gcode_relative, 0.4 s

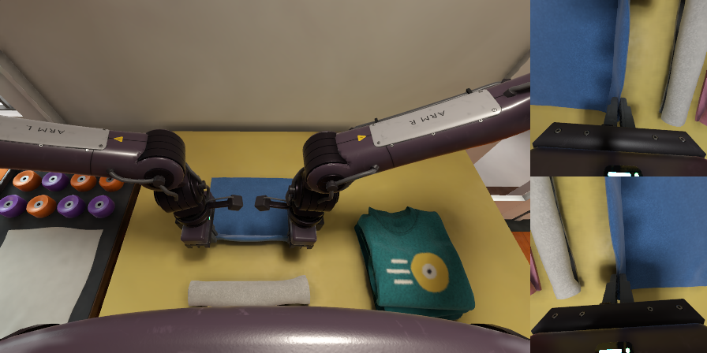R 344 -65 827, -3 10 -99, 100 0 -3, 4. L 345 129 828, -3 -10 -99, -100 0 3, 4. Base. Head 0 56. Camera 126 1 1417, 56 0 -83, 0 -100 0

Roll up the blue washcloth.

T1 G91 G1 X13.4 Y-0.4 Z5.7 A0.3 B11.3 C0.0 S0.0
T2 G91 G1 X12.9 Y0.1 Z3.7 A-0.3 B10.8 C0.0 S0.0
